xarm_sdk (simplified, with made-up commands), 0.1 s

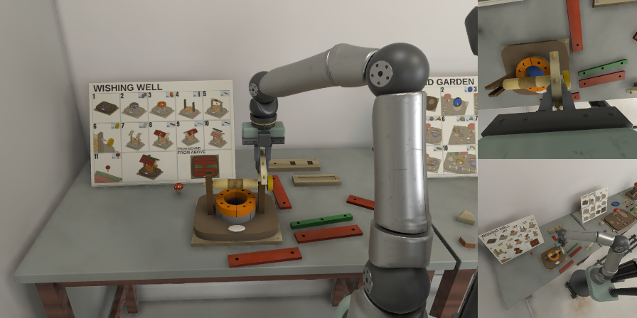R 424 -252 1095, 0 1 -100, -88 -48 0, 15. Camera 71 585 1611, 40 -78 -48, -89 -45 -1
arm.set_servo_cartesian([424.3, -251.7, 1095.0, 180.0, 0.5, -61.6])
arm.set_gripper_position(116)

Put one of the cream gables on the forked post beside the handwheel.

arm.set_servo_cartesian([424.4, -251.7, 1094.9, 179.9, 0.5, -61.6])
arm.set_gripper_position(201)
